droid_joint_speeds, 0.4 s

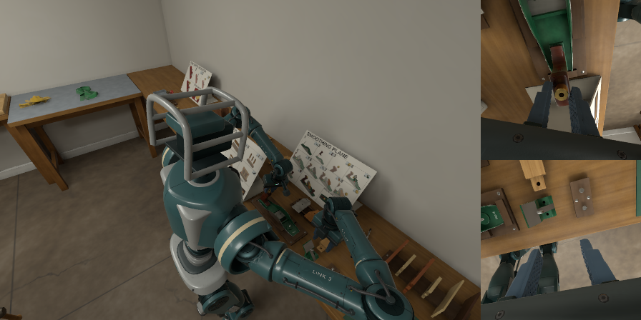R joints 113 68 -115 128 -85 82 -123, 350 -268 1043, -1 0 -100, 0 -100 0, 50. L joints 102 15 -116 104 -84 83 -27, 389 85 979, -1 31 -95, -92 36 13, 23. Torso joints 470. Base. Camera -153 -482 1826, 42 64 -65, 84 -55 0

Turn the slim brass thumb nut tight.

[0.00, 0.00, 0.00, 0.00, 0.00, 0.00, 0.00, 0.55, 0.07, -0.04, -0.08, 0.00, 0.06, -0.07, 2.11, 0.79, -0.001, 0.000, 0.000, 0.000]
